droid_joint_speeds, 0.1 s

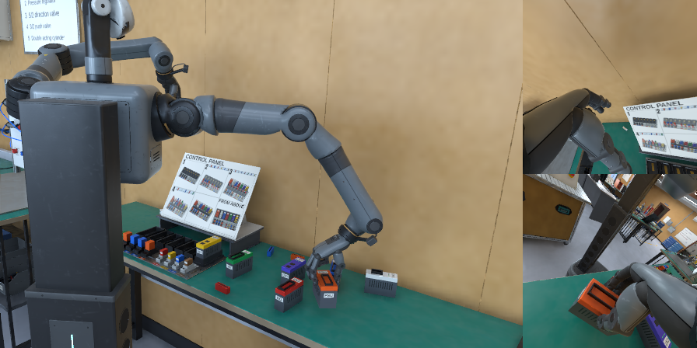R joints -5 96 -85 62 -5 72 -3, 93 -627 119, -1 0 -100, -10 100 1, 42, tips 16 17 124, 26 75 125, 6 75 125, -13 41 58. L joints 107 40 -75 76 -102 81 -120, 605 -53 551, 0 0 -100, -100 0 0, 96, tips 17 13 122, 29 -106 123, 6 -107 125, -18 -107 121. Torso joints 814. Base. Camera -993 -453 694, 97 2 -24, 4 -100 4

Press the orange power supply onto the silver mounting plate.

[-0.05, 0.92, 0.11, 1.28, 0.14, -0.38, 0.20, 0.72, 0.000, 0.000, 0.000, 0.000, 0.000, 0.000, 0.000, 0.000, 0.000, 0.000, 0.000, 0.000, 0.00, -0.01, 0.00, -0.01, 0.00, 0.00, 0.00, 0.00, 0.000, 0.000, 0.000, 0.000, 0.000, 0.000, 0.000, 0.000, 0.000, 0.000, 0.000, 0.000, 0.000, 0.000, 0.000, 0.00]
